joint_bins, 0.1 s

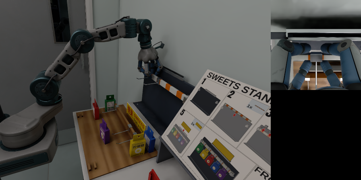R joints -51 61 33 50 -14 78 141, 693 70 1116, 32 0 -95, -69 -69 -23, 38, tips 0 -29 157, 28 0 157, 0 29 157, -28 0 157. Torso joints 580. Base. Camera 223 -620 1400, 43 79 -43, 89 -45 7

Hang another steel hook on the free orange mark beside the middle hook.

128 128 128 128 128 128 128 66 128 128 128 128 128 128 128 128 128 128 128 128 128 128 128 128
